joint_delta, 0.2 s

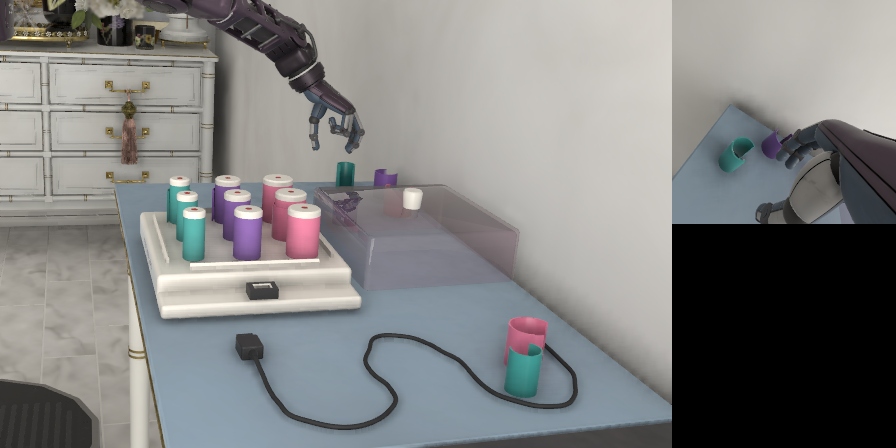R joints 87 28 -111 68 58 -50 71, 658 -155 89, 0 0 -100, 98 -19 0, 45, tips 13 10 105, 20 67 105, 5 68 105, -8 34 55, -18 33 50. Torso joints 659. Base. Camera 249 -1611 418, 27 92 -30, 96 -26 7

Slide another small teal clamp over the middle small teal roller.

R473413511354547532428501t500500500i500501500m500500500r500500500l499500499 T502 B500500500
